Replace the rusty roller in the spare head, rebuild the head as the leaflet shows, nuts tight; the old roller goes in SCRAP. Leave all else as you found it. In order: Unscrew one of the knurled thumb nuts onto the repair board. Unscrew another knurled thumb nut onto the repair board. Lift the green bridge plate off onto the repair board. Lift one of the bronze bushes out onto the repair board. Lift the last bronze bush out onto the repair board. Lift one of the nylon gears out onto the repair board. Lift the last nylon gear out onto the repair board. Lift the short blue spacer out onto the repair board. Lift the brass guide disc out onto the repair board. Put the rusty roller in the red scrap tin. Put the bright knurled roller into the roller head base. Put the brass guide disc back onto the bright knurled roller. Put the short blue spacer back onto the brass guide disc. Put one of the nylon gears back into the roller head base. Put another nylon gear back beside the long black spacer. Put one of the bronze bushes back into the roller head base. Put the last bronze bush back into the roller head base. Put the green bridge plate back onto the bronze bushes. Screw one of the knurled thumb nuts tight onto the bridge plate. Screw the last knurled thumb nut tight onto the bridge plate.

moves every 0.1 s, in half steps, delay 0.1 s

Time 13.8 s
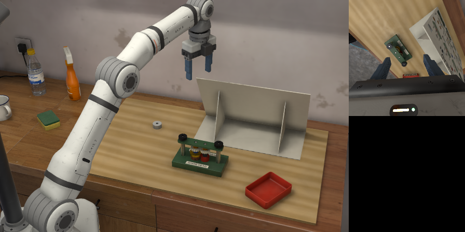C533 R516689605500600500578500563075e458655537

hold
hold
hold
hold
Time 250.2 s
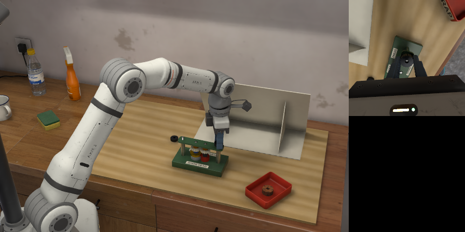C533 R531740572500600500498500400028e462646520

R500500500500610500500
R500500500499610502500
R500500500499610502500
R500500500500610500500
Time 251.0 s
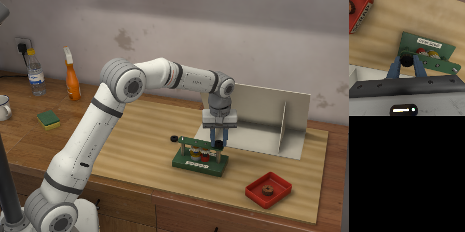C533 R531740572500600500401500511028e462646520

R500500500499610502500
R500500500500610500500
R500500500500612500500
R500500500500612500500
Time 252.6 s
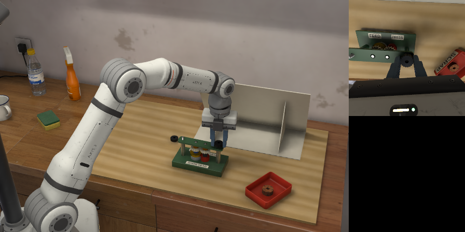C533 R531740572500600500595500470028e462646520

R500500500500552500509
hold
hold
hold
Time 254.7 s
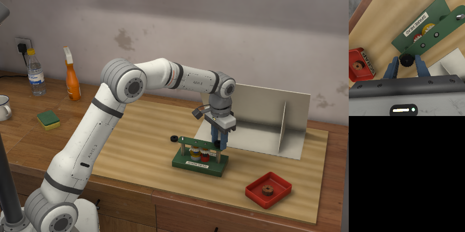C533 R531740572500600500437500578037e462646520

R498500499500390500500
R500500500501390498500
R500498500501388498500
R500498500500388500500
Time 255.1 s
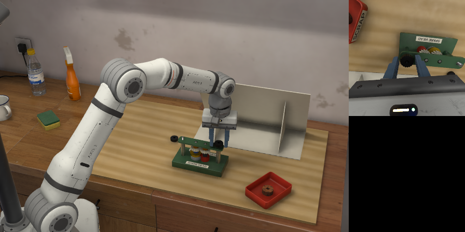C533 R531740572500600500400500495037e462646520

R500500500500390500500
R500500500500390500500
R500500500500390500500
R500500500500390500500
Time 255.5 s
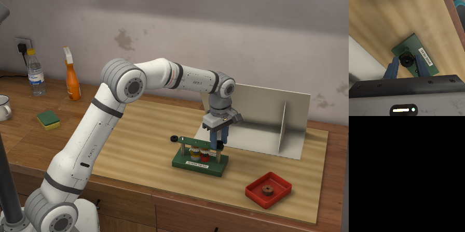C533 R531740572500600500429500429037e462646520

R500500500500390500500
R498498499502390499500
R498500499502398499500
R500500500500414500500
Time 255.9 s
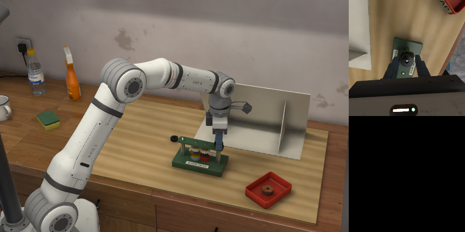C533 R531740572500600500504500400037e462646520

R502500501500448500500
hold
hold
R500498500500500500487
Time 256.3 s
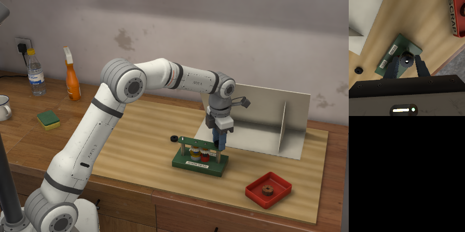C533 R531740572500600500535500406037e462646520

hold
hold
R498500499
hold
R498500499500500500494
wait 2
R498500499500538500500
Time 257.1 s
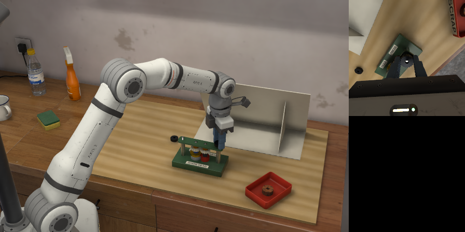C533 R531740572500600500535500406028e462646520

R498500499500576500500
R498500499500596500500
R498500499499606502500
R498500499499612502500
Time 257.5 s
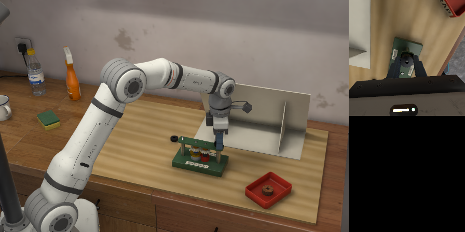C533 R531740572500600500489500401028e462646520

R498500499499612502500
R498500501499610502500
R499500502499610502500
R499500502499610502500
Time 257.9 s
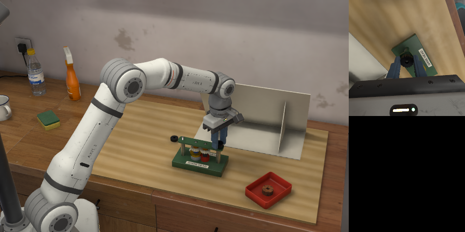C533 R531740572500600500413501450028e462646520

R499500502499610502500
R499500502499612502500
R499500502499612502500
R499500502499610502500
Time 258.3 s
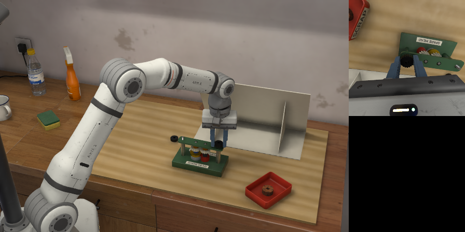C533 R531740572501600500402501521028e462646520

R501500502499610502500
R501500502500610500500
R502500501502612501500
R502500501502612501500
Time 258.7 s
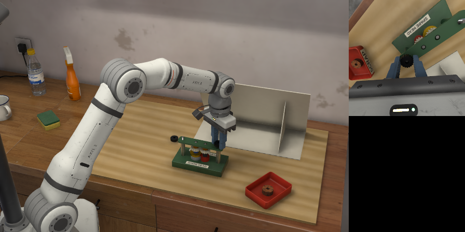C533 R531740572500600499450501587028e462646520

R502500501500610500500
R502500501500610500500
R502500501500612500500
R502500499500612500500
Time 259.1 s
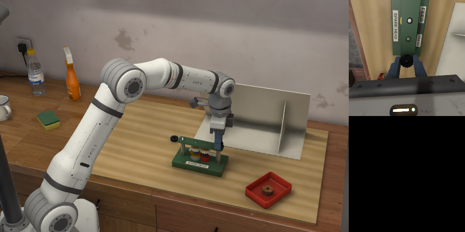C533 R531740572500600500541500591028e462646520

R502500499500610500500
R502500499500610500500
R501500498500610500500
R501500498500610500500
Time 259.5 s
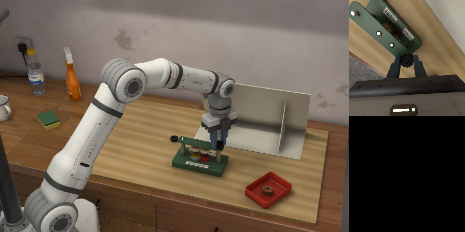C533 R531740572500600500592500540028e462646520

R501500498499610502500
R501500498499602502500
R501500498499586502510
R501500498500552500509
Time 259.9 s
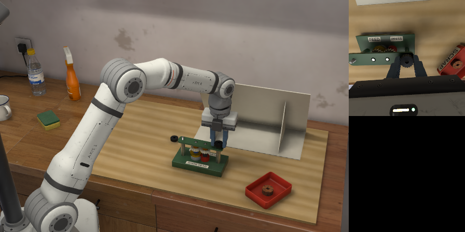C533 R531740572500600500592500462028e462646520

hold
hold
hold
hold
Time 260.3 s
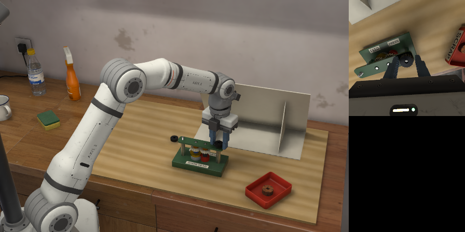C533 R531740572500600500581500442037e462646520

R498500499500464500500
R498500499500424500500
R500500500500404500500
R500498500500394500500
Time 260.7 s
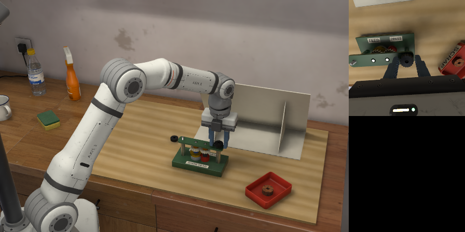C533 R531741572500600500597500475037e462646520

R500500500500390500500
R500500500500390500500
R500500500500390500500
R500500500500390500500
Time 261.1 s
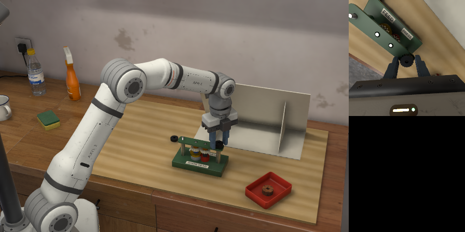C533 R531741572500600500584500554037e462646520

R498500499500390500500
R498498499500388500500
R500498500500388500500
R500500500500390500500
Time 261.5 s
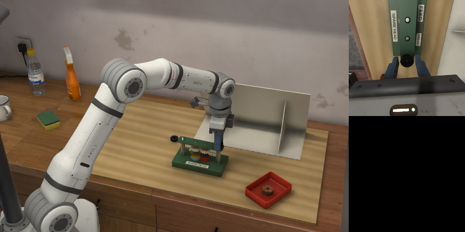C533 R531740572500600500516500599037e462646520

R500500500500390500500
R500500500500390500500
R500500500500390500500
R500500500500390500500
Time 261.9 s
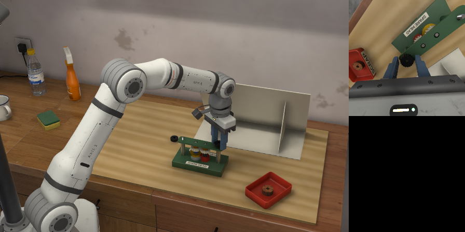C533 R531741572500600500430500571037e462646520

R500500500500388500500
R498500499502388501500
R498500499502390501500
R500498500501390498500
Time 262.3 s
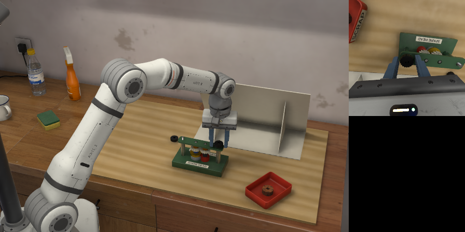C533 R531741572499600500400499505037e462646520

R500498500501390498500
R500500500500390500500
R500500500500390500500
R500500500501388498500
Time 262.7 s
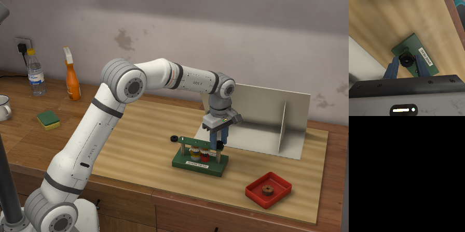C533 R531741572500600500429500430037e462646520

R500498500501388498500
R500498500500392500500
R500500500500400500500
R500500500500414500500
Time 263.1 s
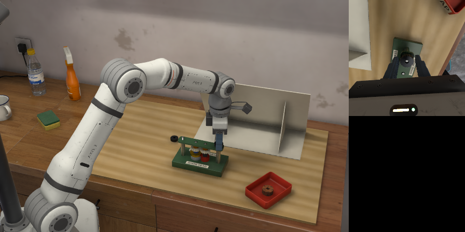C533 R531740572500600500503500400037e462646520

R500498500500448500500
R500500500
hold
R498500499500500500483
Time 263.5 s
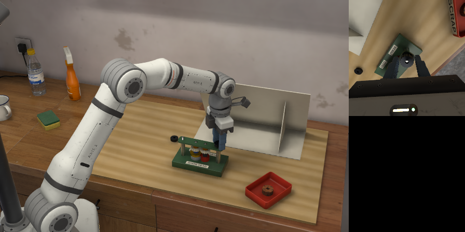C533 R531741572500600500535500406037e462646520

hold
hold
hold
hold
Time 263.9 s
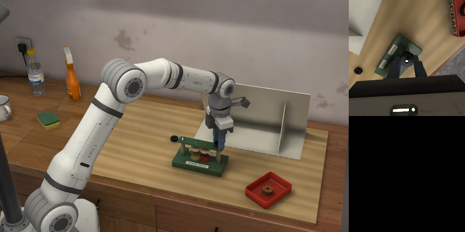C533 R531741572500600500535500406028e462646520

hold
R500500500500538500490
R500500500500576500500
R500500500500596500500
R500500500500606500500
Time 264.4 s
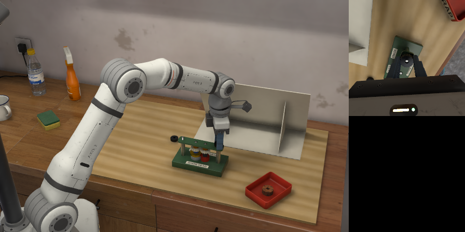C533 R531741572500600500498500400028e462646520

R500500500500610500500
R500500500500610500500
R500500500500610500500
R500500500500610500500
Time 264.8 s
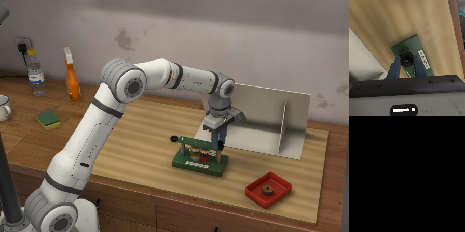C533 R531741572500600500425500433028e462646520

R500500500500610500500
R500500500500610500500
R500500500499612502500
R500500500499612502500
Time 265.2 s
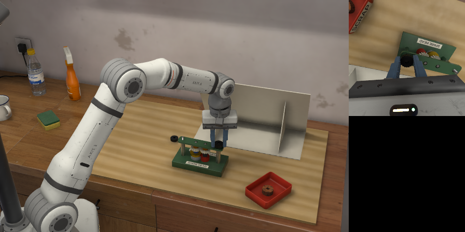C533 R531741572500600500401500511028e462646520

R500500500499610502500
R500500500499610502500
R500500500499610502500
R500500500502612501500
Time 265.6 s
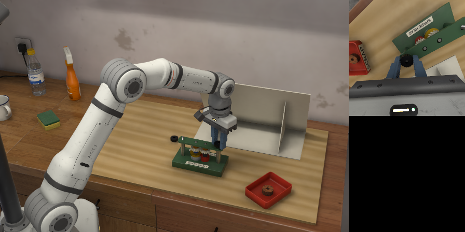C533 R531741572500600499441501581028e462646520

R500500500502612501500
R500500500500610500500
R500500500500610500500
R500500500502610501500
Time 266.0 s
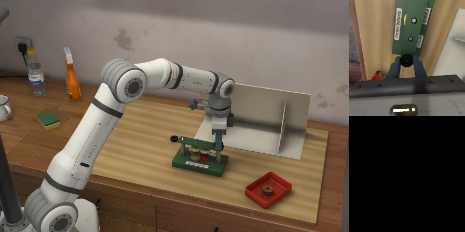C533 R531741572500600500521500598028e462646520

R500500500502610501500
R500500500500612500500
R500500500500612500500
R500500500500610500500
